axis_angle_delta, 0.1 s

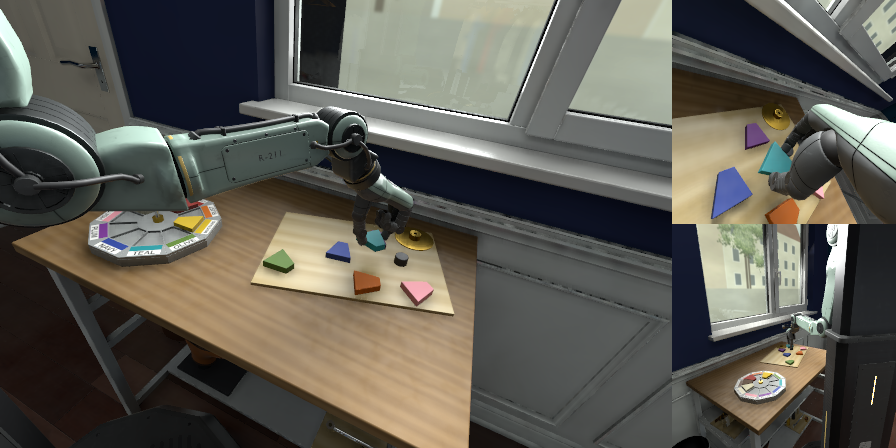R 605 119 79, 0 0 -100, 100 7 0, 22, tips 20 27 148, 20 83 150, 8 52 80, -14 49 72. Camera 295 -327 440, 37 76 -54, 92 -37 10

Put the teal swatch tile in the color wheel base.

position: -2.6 1.1 1.2; rotation: -0.01 0.01 1.00 9.3; gripper: 0.7; thumb: 0.1 1.3 -0.3; index: 0.1 -1.2 -0.3; middle: 0.0 0.0 -0.3; ring: 0.0 0.1 -0.2
